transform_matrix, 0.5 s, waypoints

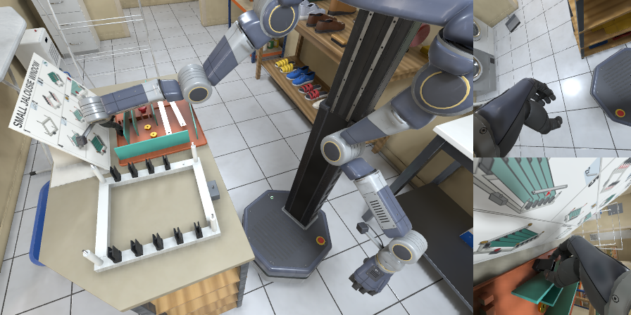R 497 -588 914, -48 -14 -87, 29 -96 0, 8, tips 15 31 124, 16 65 125, 6 44 67, -9 40 59, -21 40 54. L 150 348 706, -42 0 -91, -91 0 42, 38, tips 15 -20 124, 21 -73 125, 4 -74 125, -12 -74 122, -28 -76 110. Base. Camera 614 228 1547, -44 -47 -77, -75 67 1
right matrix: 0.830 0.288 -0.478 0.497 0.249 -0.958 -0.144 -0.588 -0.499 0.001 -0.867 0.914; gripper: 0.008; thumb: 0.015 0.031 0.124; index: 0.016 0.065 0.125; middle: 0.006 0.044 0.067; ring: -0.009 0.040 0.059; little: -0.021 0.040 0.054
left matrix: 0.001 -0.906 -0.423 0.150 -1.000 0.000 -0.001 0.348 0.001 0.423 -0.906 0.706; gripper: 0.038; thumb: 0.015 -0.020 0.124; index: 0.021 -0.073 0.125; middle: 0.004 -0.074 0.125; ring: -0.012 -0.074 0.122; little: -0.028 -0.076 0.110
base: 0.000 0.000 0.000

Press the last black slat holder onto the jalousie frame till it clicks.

right matrix: 0.747 0.504 -0.433 0.487 0.435 -0.864 -0.255 -0.559 -0.503 0.002 -0.865 0.989; gripper: 0.000; thumb: 0.020 0.069 0.105; index: 0.023 0.028 0.106; middle: 0.006 0.045 0.063; ring: -0.010 0.042 0.057; little: -0.021 0.041 0.052
left matrix: 0.000 -0.912 -0.411 0.150 -1.000 -0.001 0.003 0.348 -0.004 0.411 -0.912 0.706; gripper: 0.039; index: 0.021 -0.074 0.126
